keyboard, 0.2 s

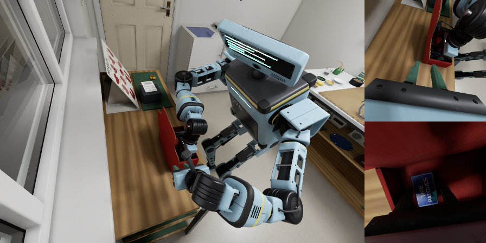R 102 707 462, -19 98 -6, -34 -1 94, 64. L 83 552 307, -24 70 67, 94 0 34, 30. Base. Camera 734, 11 71 70, 99 -16 0

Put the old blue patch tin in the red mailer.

R> r40 w4
